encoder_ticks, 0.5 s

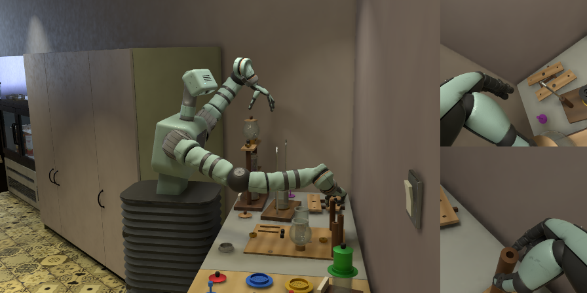R joints 69 39 -33 50 110 -72 15, 687 -183 113, -19 46 -87, 93 38 0, 20, tips 12 17 104, 13 62 105, 6 37 62. L joints 146 69 -81 116 154 -123 134, 378 117 452, -11 -2 -99, -96 -24 11, 81, tips 13 10 103, 18 -89 104, 3 -90 105. Torso joints 193. Base. Camera 602 -1947 697, -19 96 -20, 98 19 -3
2830,2497,1671,2621,3295,1224,2217,20,12,17,104,13,62,105,6,37,62,3709,2830,1131,3369,3795,645,3572,81,13,10,103,18,-89,104,3,-90,105,193,0,0,2048

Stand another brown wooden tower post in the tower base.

2828,2498,1671,2623,3295,1224,2218,5,14,26,104,13,52,105,6,37,62,3708,2830,1131,3369,3795,645,3572,81,13,10,103,18,-89,104,3,-89,105,193,0,0,2048
